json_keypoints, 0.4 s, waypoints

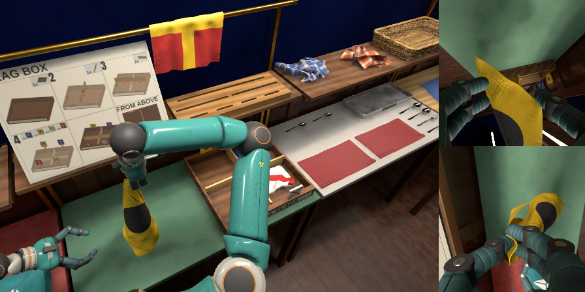R 425 -125 1178, 37 1 -93, -93 1 -37, 0, tips 0 -5 146, 12 2 147, -12 7 147. L 427 68 963, 16 -81 -56, 96 -1 29, 50, tips 0 34 145, 12 -33 147, -12 -33 147. Base. Camera -103 -87 1795, 61 -35 -71, -49 -87 2
{"right": {"points": [380.7, -126.8, 1289.4, 434.4, -125.4, 1181.6, 415.8, -125.2, 1174.2], "thumb": [0.0, -5.3, 146.5], "index": [11.5, 2.4, 147.1], "middle": [-11.5, 6.8, 147.4]}, "left": {"points": [407.4, 165.2, 1030.2, 460.2, 67.5, 973.0, 393.5, 67.9, 953.1], "thumb": [0.0, 33.7, 145.3], "index": [11.5, -33.3, 146.8], "middle": [-11.5, -32.7, 146.5]}, "base": [0.0, 0.0, 0.000]}

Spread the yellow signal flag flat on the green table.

{"right": {"points": [380.0, -127.2, 1295.0, 433.7, -126.0, 1187.3, 415.2, -125.8, 1179.8], "thumb": [0.0, 6.6, 141.0], "index": [11.5, -6.0, 143.2], "middle": [-11.5, -1.7, 143.9]}, "left": {"points": [406.2, 164.3, 1029.9, 459.0, 66.0, 973.6, 392.0, 66.1, 954.0], "thumb": [0.0, 33.8, 145.3], "index": [11.5, -33.4, 146.7], "middle": [-11.5, -32.8, 146.5]}, "base": [0.0, -0.1, 0.000]}
